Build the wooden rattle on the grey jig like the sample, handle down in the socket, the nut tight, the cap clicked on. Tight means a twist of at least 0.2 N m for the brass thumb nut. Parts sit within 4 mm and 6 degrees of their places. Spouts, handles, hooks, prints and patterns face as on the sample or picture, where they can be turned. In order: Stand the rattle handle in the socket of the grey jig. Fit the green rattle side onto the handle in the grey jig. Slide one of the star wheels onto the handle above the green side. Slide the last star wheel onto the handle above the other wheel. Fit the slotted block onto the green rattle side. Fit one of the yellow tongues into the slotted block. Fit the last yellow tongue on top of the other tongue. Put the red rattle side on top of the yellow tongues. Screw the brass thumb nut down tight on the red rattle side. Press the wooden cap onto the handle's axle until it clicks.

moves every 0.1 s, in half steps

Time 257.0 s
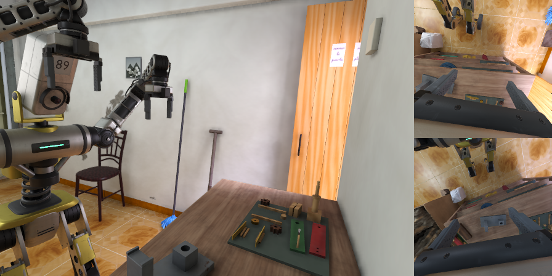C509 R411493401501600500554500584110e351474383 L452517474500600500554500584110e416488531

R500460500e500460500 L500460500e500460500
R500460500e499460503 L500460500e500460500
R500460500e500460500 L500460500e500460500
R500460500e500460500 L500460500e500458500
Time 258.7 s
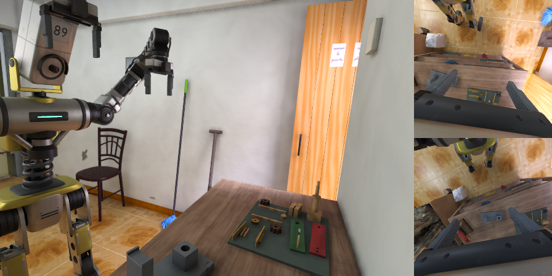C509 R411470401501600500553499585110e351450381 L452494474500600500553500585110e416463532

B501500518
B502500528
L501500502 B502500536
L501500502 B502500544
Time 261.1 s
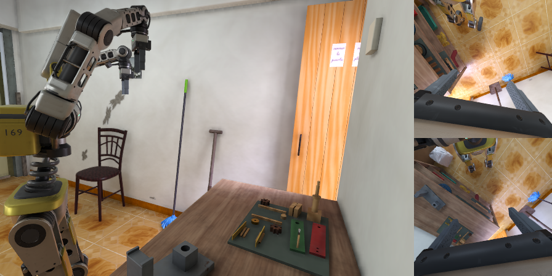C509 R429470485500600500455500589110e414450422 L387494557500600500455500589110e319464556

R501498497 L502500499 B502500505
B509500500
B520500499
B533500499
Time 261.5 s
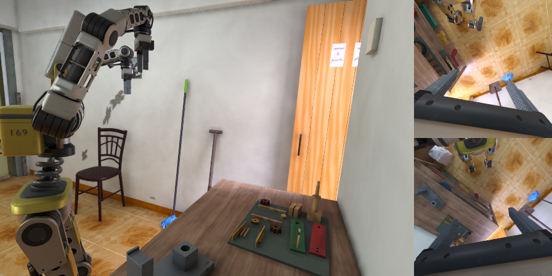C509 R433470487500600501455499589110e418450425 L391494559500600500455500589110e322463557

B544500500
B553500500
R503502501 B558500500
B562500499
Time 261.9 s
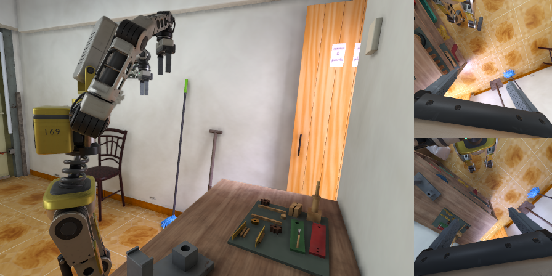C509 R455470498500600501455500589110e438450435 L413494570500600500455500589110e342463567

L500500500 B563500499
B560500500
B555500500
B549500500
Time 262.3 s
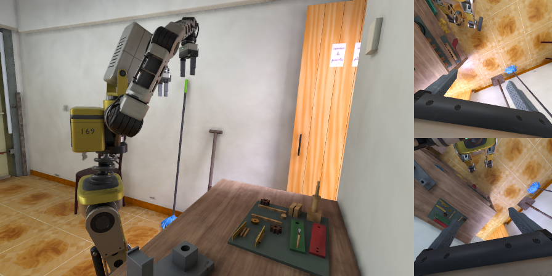C509 R479470510500600501455499589110e462450446 L437494582500600500455500589110e366463579

B540500499
B528500499
B516500500
B505500500
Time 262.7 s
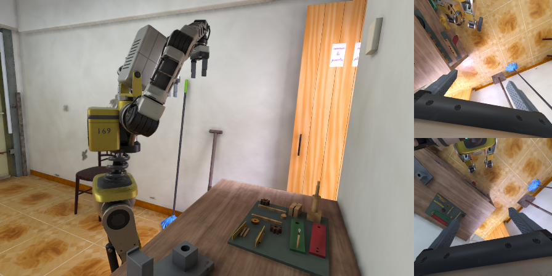C509 R489470515500600500455499589110e474450453 L447494587500600500455500589110e378463586

B499500496
B498500490
B500500484
B501500478
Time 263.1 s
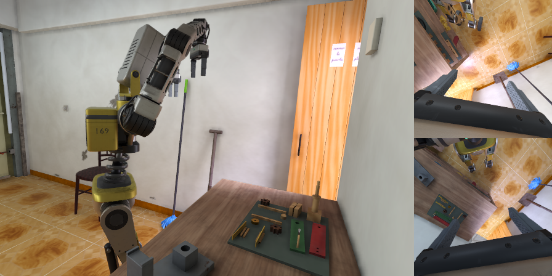C509 R489470511500600501458500591110e473450451 L450494585500600500458500591110e381463586

L503500501 B501500473
B500500467
B500500462
L501500497 B500500457
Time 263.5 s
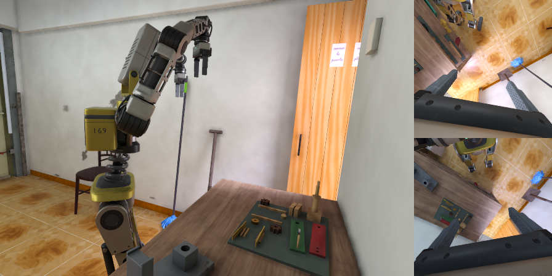C509 R492470503500600501468500595110e470450444 L461494581500600500468500595110e392463589

R502500499 B500500452
B500500447
R499500498 L500500500 B500500443
B500500439
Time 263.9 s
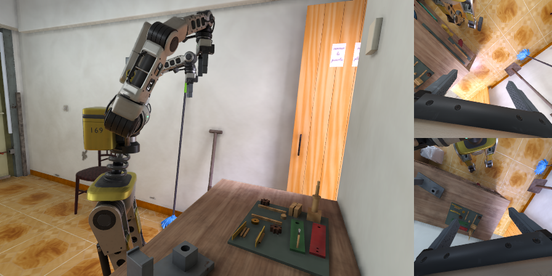C509 R494470488500600501484500599110e463450435 L477494570500600500484500599110e409463590

B500500435
B500500431
B500500428
B500500425
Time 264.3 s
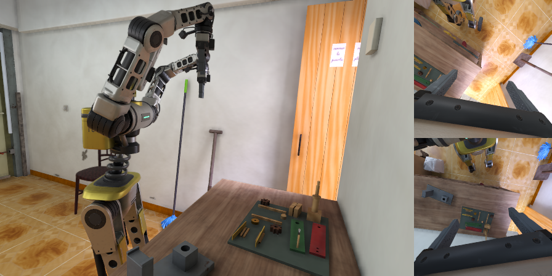C509 R494470470500600501506499600110e452450425 L494494554500600500506500600110e432463587

B500500422
B500500420
R499500498 L501500497 B500500419
B500500418
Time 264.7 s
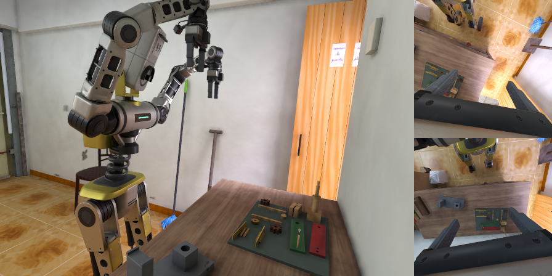C509 R488470449500600500530499595110e437450416 L510494530500600500530500595110e457463578

B500500417
B500500416
B500500416
B500500416
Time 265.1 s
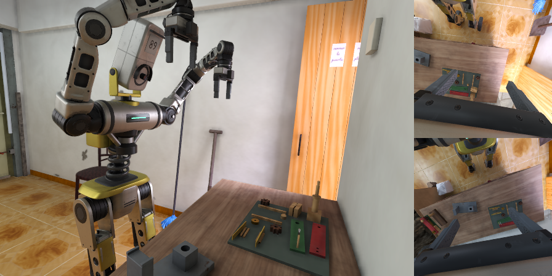C509 R477470430501600500554499584110e419450411 L519494503500600500554500584110e480463563

B500500417
B500500418
B500500419
B500500421
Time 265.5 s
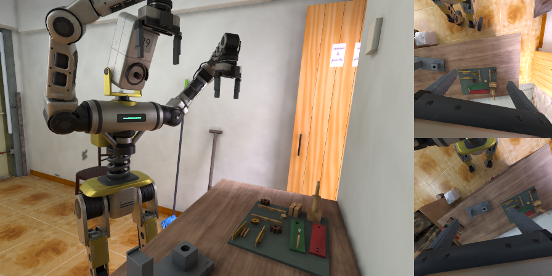C509 R462470414501600500573499568110e401450410 L521494474500600500573500568110e499463542

B500500423
B500500426
L501500502 B500500429
B500500433
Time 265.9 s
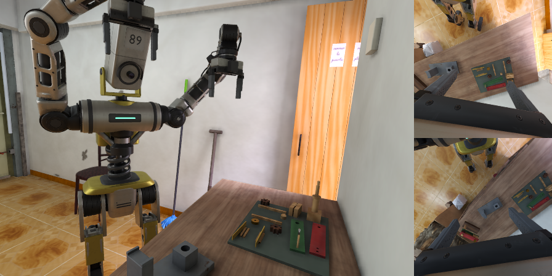C509 R446470404501600500587499550110e385450414 L516494450500600500587500550110e510463520

B500500436
B500500440
B500500445
B500500449
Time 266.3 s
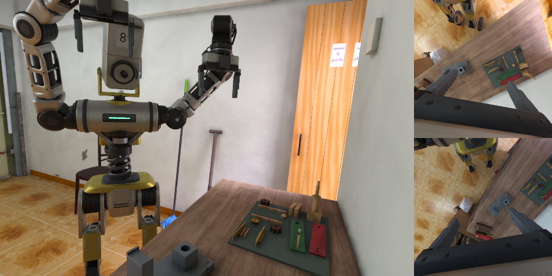C509 R431470399501600500594499533110e373450420 L509494431500600500594500534110e516463500

R503500501 B500500453
L501500502 B500500459
B500500464
B500500469
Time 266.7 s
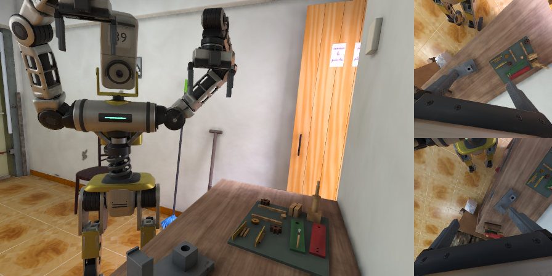C509 R421470397501600500598499522110e365450425 L502494419500600500598500522110e517463486

B500500475
B500500481
B500500486
L501500502 B500500492
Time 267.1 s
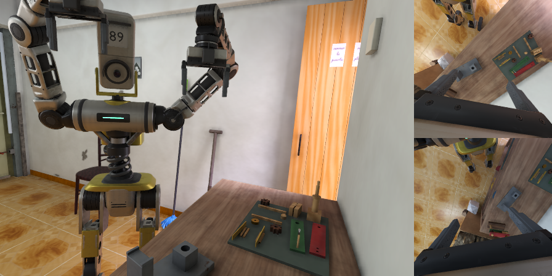C509 R417470396501600500599499516110e362450428 L498494414500600500599500516110e517463480

hold
hold
hold
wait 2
R500506500e500506500 L500506500e500506500
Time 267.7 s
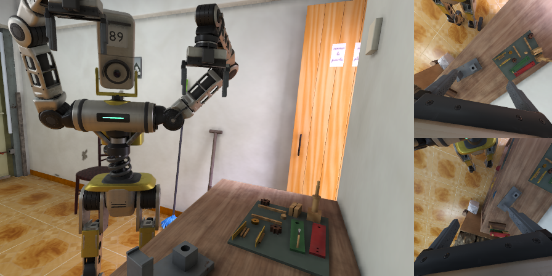C509 R416470396501600500599500516110e362450428 L498494414500600500599500516110e518463479

R500518500e500518500 L500518500e500518500
R500526500e500528500 L500526500e500526500
R500524500e500526500 L500524500e500524500
Re500512500
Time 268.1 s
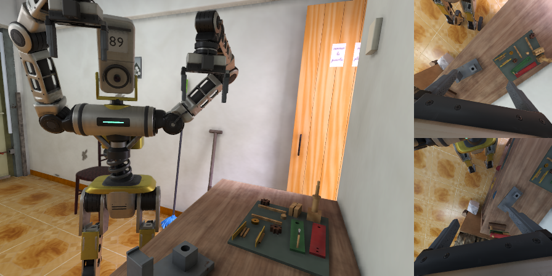C509 R416475396501600500599500516110e361455428 L498499414500600500599500516110e518468479

hold
R500500500 L500500500
hold
hold
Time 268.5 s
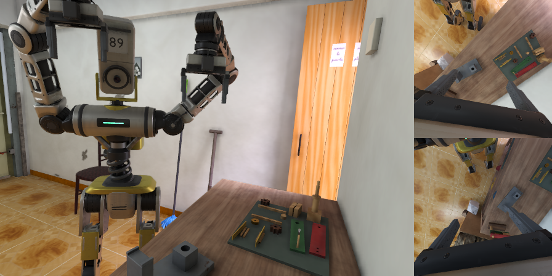C509 R416475396501600500599500516110e361455428 L498499414500600500599500516110e518468479

L518512505
L539524512
L557536517
L568542521e532542529
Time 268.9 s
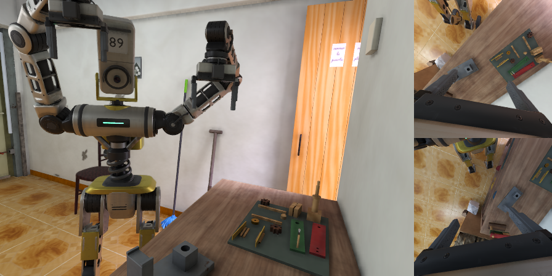C509 R416475396501600500599499516110e361455428 L508505417500600500599500516110e522474482

L570546522e518530538
L570546522500498500466e509520542
L576548524496484497500e505518544
L583552525495466494500e506524546
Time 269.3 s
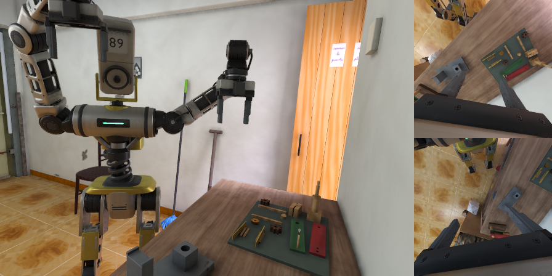C509 R416475396501600500599499516110e362455428 L524516422501600498597500525076e525480491

L587554525493456495500e513534540
L589554524493452495500e514540540
L592556525492450493500e510536535
L592556525492450493500e504528531
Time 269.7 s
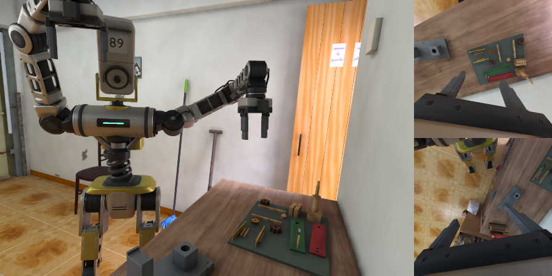C509 R416475396501600500599499516110e362455428 L544528428506600493582499558076e528488500

L590554526492450493500e499518527
L591554528492450493500e502522523
L593554527492450493500e505522515
L593556527494450492500
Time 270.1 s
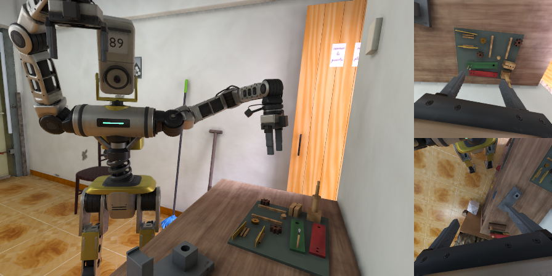C509 R416475396501600500599499516110e362455428 L564540434514599491555500584076e529493505

L591556528496450491500
L592554529497450488500
L592554529498450487500
L592556529499450489500
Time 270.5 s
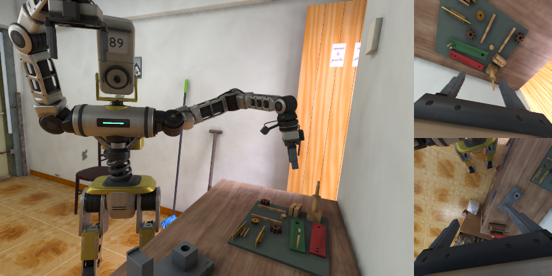C509 R416475396501600500599499516110e362455428 L584553440524597497520499598076e531495503

L592556529499450489500
L592554529499450489500
L586550528499454489500
L578546525499458489500
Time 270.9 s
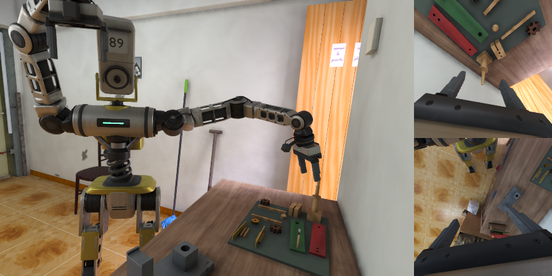C509 R416475396501600500599499516110e361455428 L604564447530595506484499599076e536503496

L558536519500468491500
L536522511499478494500
L519508507
L505502502
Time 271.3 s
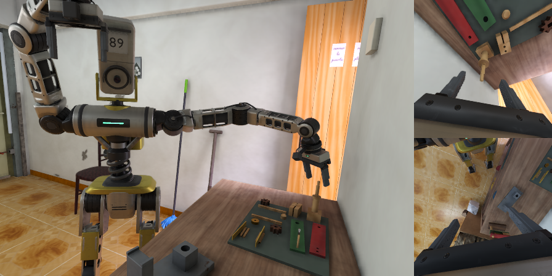C509 R416475396501600500599499516110e362455428 L611569449533594510470500595076e538510491

L500500500500500500500
hold
L502502499500500500460
L506518499500506500460
L511534499500512500464
